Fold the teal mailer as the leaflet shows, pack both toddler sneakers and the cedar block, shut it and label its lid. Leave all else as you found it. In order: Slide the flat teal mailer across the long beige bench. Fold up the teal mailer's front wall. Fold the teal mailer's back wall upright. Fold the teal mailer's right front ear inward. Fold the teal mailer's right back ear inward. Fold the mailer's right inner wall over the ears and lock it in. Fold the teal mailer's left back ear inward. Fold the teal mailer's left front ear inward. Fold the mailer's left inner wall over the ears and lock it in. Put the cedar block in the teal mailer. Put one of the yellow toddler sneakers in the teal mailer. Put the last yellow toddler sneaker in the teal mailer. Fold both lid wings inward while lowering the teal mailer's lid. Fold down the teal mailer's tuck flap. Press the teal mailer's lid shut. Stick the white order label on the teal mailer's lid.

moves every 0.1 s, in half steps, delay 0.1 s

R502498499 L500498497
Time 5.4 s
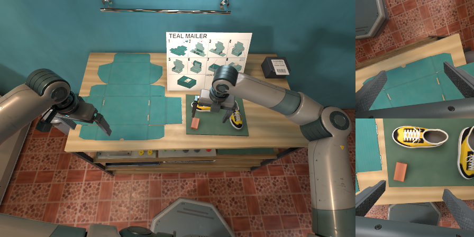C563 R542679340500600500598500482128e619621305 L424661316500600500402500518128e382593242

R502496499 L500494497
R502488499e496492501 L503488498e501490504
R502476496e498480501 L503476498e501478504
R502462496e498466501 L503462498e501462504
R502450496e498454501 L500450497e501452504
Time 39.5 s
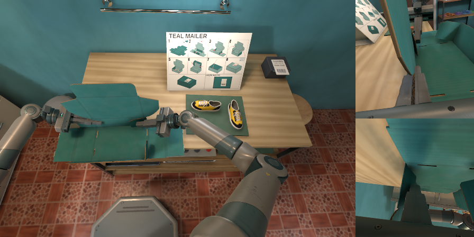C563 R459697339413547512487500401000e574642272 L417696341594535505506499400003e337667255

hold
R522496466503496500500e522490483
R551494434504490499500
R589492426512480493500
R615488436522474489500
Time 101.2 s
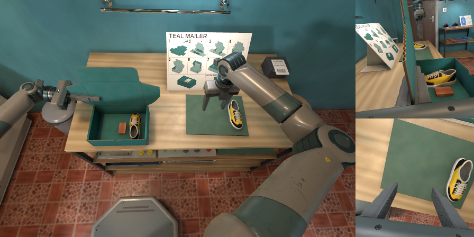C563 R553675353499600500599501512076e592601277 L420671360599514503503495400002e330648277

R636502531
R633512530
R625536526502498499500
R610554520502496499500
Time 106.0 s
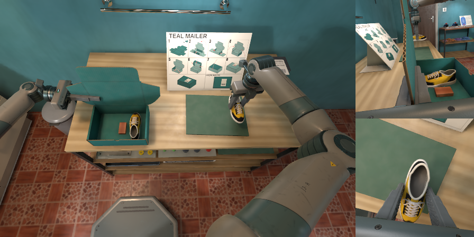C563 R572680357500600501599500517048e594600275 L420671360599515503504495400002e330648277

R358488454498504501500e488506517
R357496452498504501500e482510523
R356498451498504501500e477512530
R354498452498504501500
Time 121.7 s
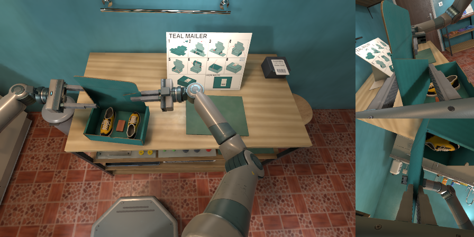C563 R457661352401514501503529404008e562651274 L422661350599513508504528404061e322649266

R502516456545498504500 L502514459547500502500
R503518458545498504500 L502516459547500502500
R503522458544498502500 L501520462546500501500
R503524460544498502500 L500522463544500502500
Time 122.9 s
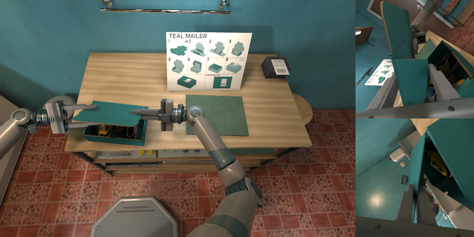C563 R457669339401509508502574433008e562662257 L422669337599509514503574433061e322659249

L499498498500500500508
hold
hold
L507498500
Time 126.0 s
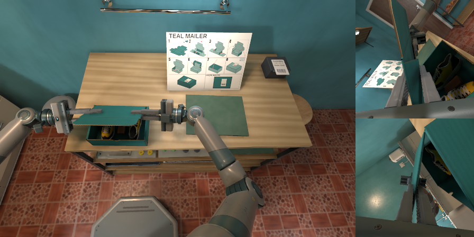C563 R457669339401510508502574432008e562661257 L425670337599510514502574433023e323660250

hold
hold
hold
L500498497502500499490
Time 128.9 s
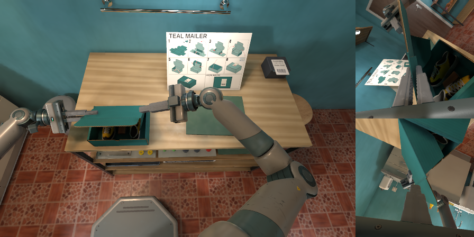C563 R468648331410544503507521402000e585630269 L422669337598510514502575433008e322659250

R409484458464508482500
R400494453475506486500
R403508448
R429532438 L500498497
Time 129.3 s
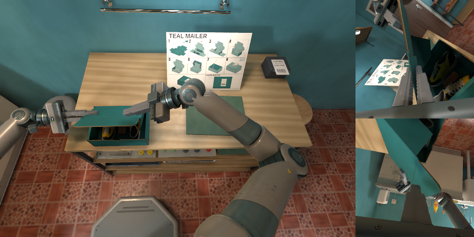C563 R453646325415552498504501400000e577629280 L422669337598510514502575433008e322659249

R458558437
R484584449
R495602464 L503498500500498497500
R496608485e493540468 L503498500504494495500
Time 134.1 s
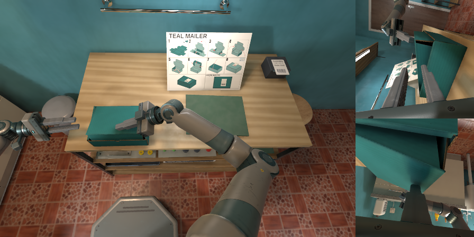C563 R443677324415553497503500400000e569644275 L398678331598504517501595467030e319661237

R500550487
R501544492
R501536494
R500530497
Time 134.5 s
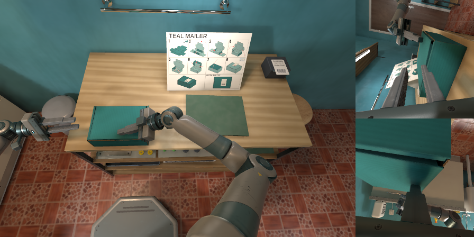C563 R443685322415553497503500400000e568647273 L398678331598505517501595467030e319661237

R500518497
hold
hold
hold
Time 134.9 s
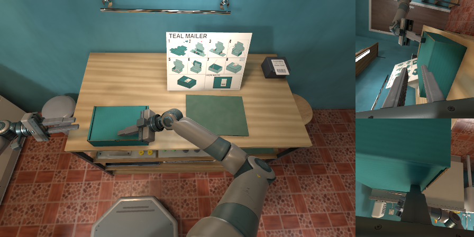C563 R443686322415552497503500400000e567648272 L398678331598504517501595467030e319661237

L500498500
hold
L500498500
hold
L500500500
L500500500
hold
L500498500
hold
R506504501501500494500 L500496500498500501500
R522472513509506488500 L497490500488496507500
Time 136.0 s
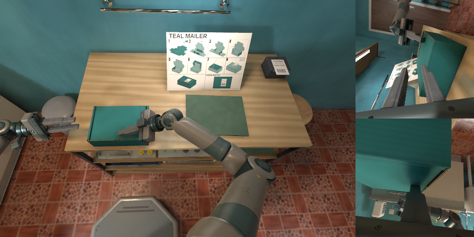C563 R443686322415552498503500400000e568648272 L398678331598505517501594467030e319661237

R546438528520512480500 L493482498474490512500
R579424538530516477500e565426504 L490476497463486518500
R608438541534518475510 L488472494460484520495
R630464540534518475508 L489472498458484521500
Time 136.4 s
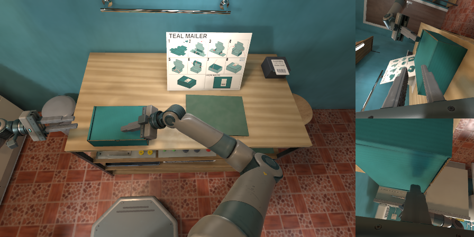C563 R451678327420560509498511401003e577638272 L397676332597514521497589454028e311655235

R640478543534518475500 L488476501458484521500
R644486542532518476504 L490480507458484521500
R644488542532518476507 L490484510458484521494
R646488541532518476500 L491488514458484521500
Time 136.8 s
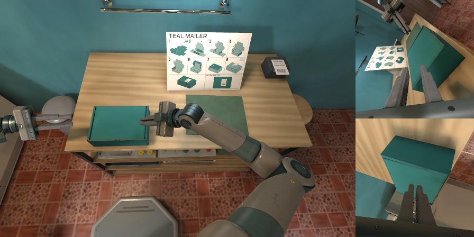C563 R473674334431567528490530405013e589628263 L395673332592531524492575434019e302643238

R644488539532518473504 L493492518458484521500
R646488541532518473500e554438439 L494496522458484521500
R644490542532518473503e550440440 L495498524458484521494
R644488542534516475500e544440442 L494500525457484520500
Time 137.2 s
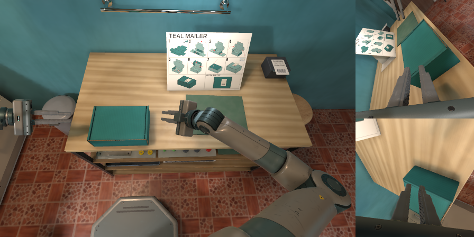C563 R497673341445569547487548413020e599618252 L394672335585547522491556418013e298635245

R643490540532516476504 L496500525456484521500
R643488540532518476500 L495502526457484522500
R643488540532518476503 L498502527457484522496
R644488539534518475500 L496502528458484521500
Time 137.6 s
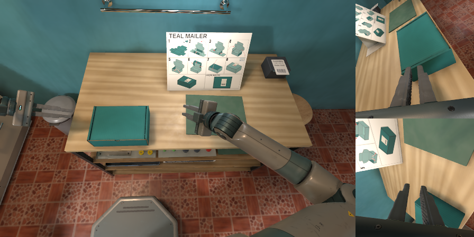C563 R520671348459566564487565425027e605610243 L393672340577561516493533406008e300630256

R644488539534518475504 L496502528458484521500
R643488540534518475500 L498500527458484521500
R643488540532518473504e509486466 L496500525461484522492
R643488540532518473500e506496468 L496500518472488516500
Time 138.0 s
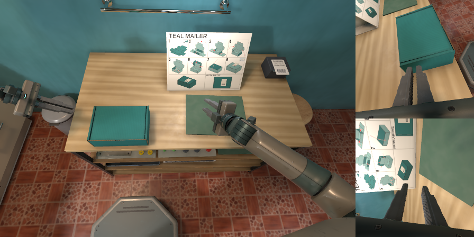C563 R544670355475557578491579439035e608605235 L393672345569572507500509400000e304627268

R643488540534518475505e500514467
R642488539534518475500e493546460
R635488536532518476500e484574455 L499498498498500501500
R598492524522514483500e482570466
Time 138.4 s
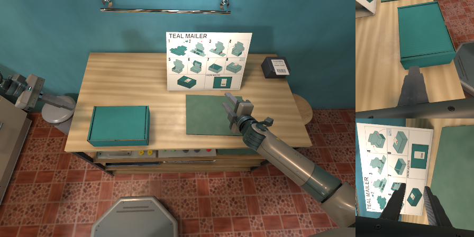C563 R567668362490544589498589455040e607609229 L392673347564576502504500400000e306626271

R557494512513510490500e487546480
R522496503
hold
hold
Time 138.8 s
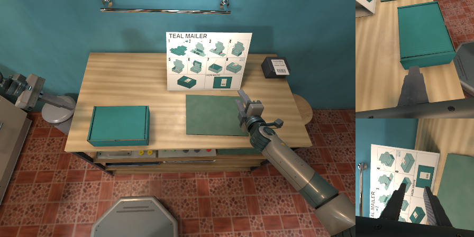C563 R577668364497538592501593462040e606614226 L393673347564577502503500400000e307626272

hold
hold
hold
L499498496
hold
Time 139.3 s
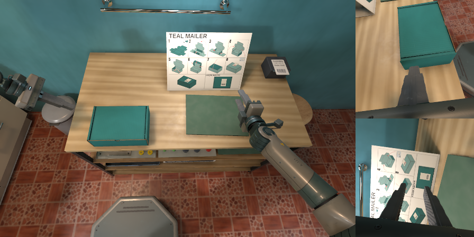C563 R577668365497538593501593462040e606615226 L393673346564577502503500400000e306626272

hold
L498500497
hold
hold
L499498498
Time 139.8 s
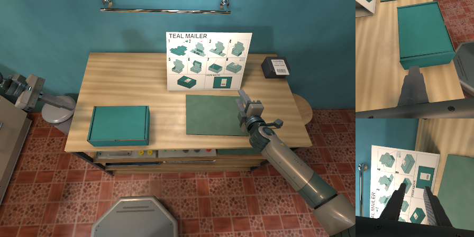C563 R577668365497538593501593462040e606615226 L392673346564577502503500400000e306626271

B500497500
B500490500
B500479500
B500467501
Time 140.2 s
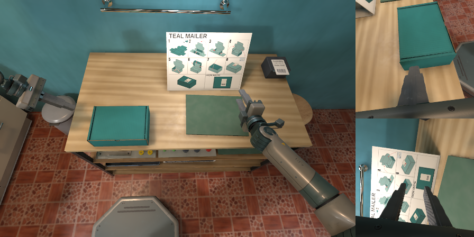C563 R580667365498538593501593462040e610615226 L395673346565576502503500400000e310626271

B500456501
B500448501
B500441500
B499436501
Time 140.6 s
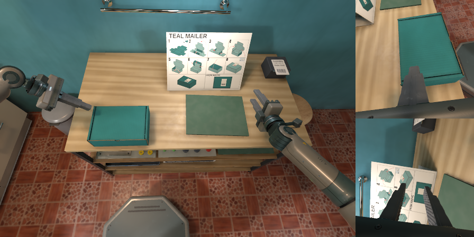C563 R601668366497538593501593462040e631615227 L417673347564576502503500400000e331626272

R500498497 B499433501
B500432501
B500432500
B500435500
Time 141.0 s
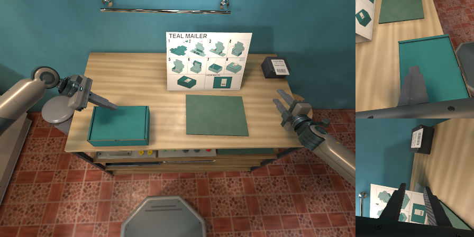C563 R630668367497538593501593462040e659615228 L445673348564577502504500400000e359626272

B500441501
B500448501
B500456500
B500466500
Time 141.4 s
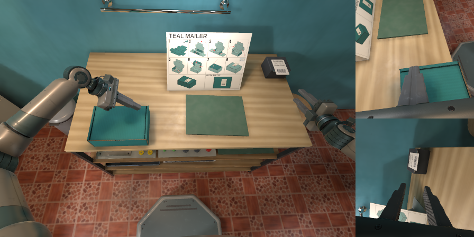C563 R654668368497538593501593462040e682615229 L470673349564577502504500400000e382626273

B500477500
B500489500
hold
hold
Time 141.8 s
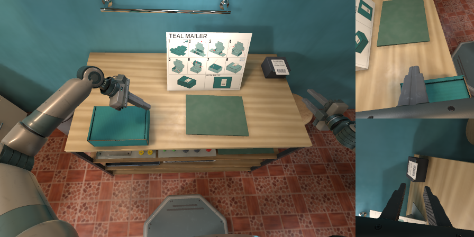C563 R658668368497538593501593462040e688615230 L474673349564577502504500400000e388626273

R496510535e483538528 B500500500
R502526573e466570555
R502538609e450592583
R497540622
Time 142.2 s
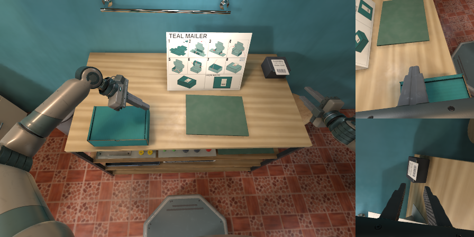C563 R659671377497538593501593462040e684623236 L474673349564577502504500400000e388626273

R491538624
R491536624
R493536618500500497500
R494536609
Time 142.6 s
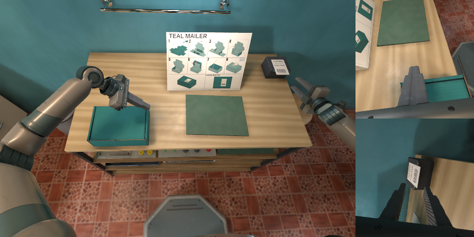C563 R658678398497537593501593463040e675632254 L474673349564577502504500400000e388626273

R495538596
R495536584
R497532570
R498526557
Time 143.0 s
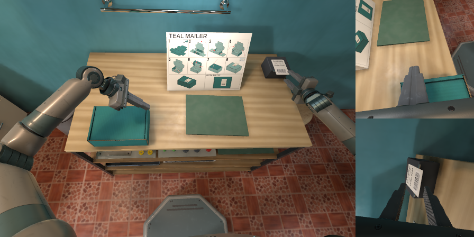C563 R657684413497537593501593463040e666634269 L474673349564577502504500400000e388626273

R498520547
R499514538
R499508526
hold
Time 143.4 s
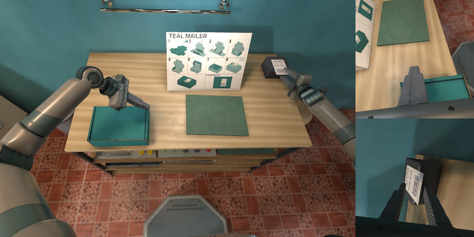C563 R657688420497537593502593463040e661634277 L474673349564577502504500400000e388626273

hold
R499498498500500500493
hold
hold
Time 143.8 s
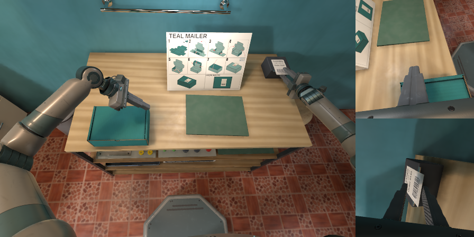C563 R657688421497538593502593462033e661634278 L474673349564577502504500400000e388626273

hold
R498496497500500500467
hold
hold
hold
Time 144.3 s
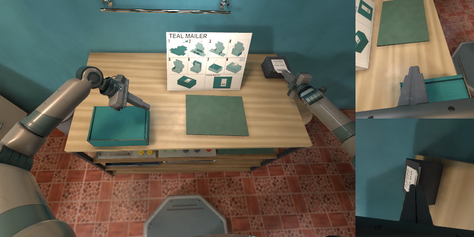C563 R657687420497538593502593463000e661634277 L474673349564577502504500400000e388626273

hold
R499494498
R499488496
R498478494
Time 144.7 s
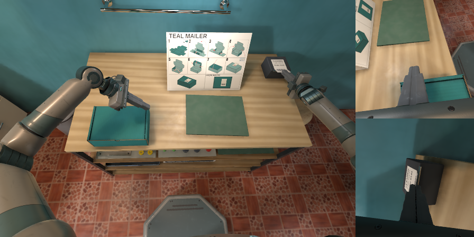C563 R657687421497538593502593463000e661633277 L474673349564577502504500400000e388626273

R498464491
R499444488
R500428487e532462489
R497416470e544456472
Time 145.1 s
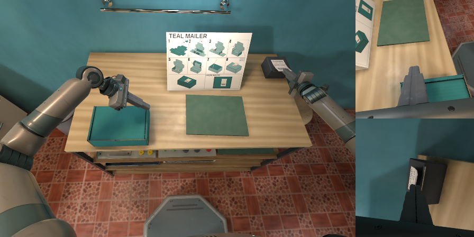C563 R657682420497538593502593462000e665630275 L474673349564577502504500400000e388626273

R495412446e556458451
R488424411e561470422
R482438386e561478402
R474460369e556488391
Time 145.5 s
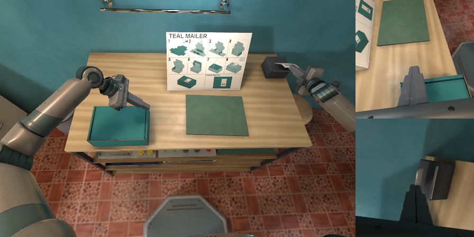C563 R656669411497538592502593462000e675624264 L474673349564576502504500400000e388626273

R468476361e547492390
R466488358e540492390
R463492358e537484392
R464494359e534478395
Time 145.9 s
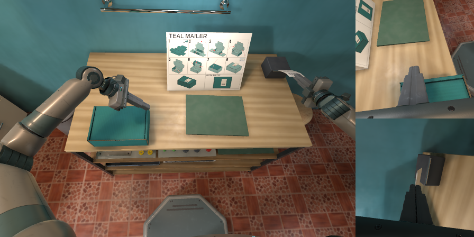C563 R650665386497538592502593462000e682622245 L474673349564576502504500400000e388626273

R465496364e528474404
R475496396e520478430
R484498439e510488463
Re503496488
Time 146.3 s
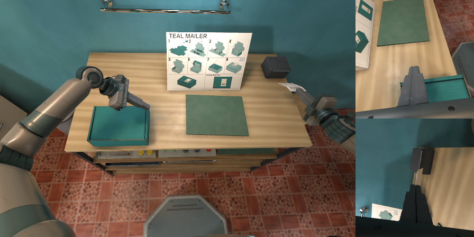C563 R646664368497538593502593462000e686618232 L474673349564576502504500400000e388626273

hold
hold
hold
hold
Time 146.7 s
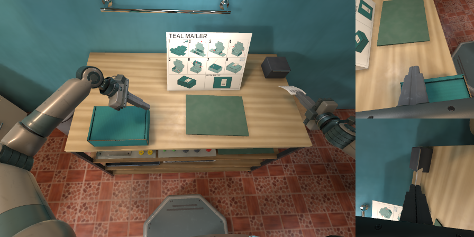C563 R646665367497538593502593462000e686618232 L474673349564577502504500400000e388626273

hold
R499498496
hold
hold
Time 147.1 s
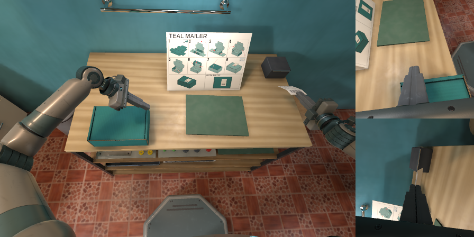C563 R646665367497538593502593462000e686618231 L474673349564577502504500400000e388626273

R500496497
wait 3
B500501500
B500508500
B500519500
B500531500
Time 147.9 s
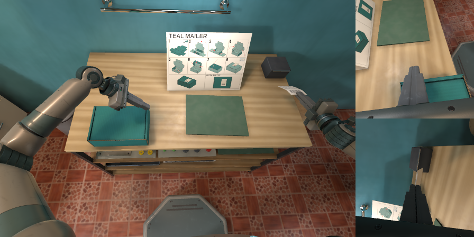C563 R644665367497538593501593462000e683618231 L472672349564577502504500400000e385626273

B501541500
B501551500
R496498498500502500500 B501558500
B500563500
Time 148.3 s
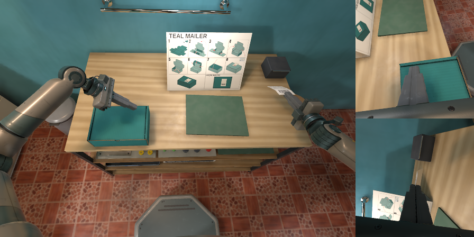C563 R625665366497538593502593462000e663618231 L453673348564577502504500400000e364626272

B501567501
B501569501
B501568500
B500565500
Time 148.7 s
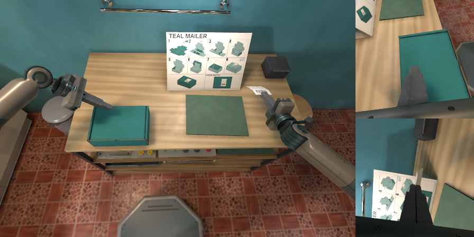C563 R597665366497538593501593462000e634618230 L425673347564577502504500400000e336626272

B500561500
B501555500
R503498498 B501547500
B500537501
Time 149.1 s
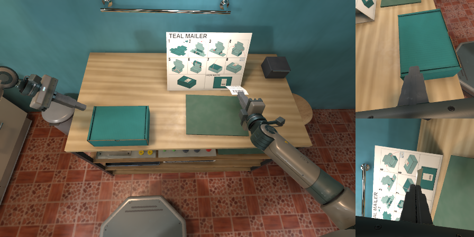C563 R572664365498538593501593462000e611618230 L400673346565576502504500400000e312626271

B500526500
B500515500
hold
hold
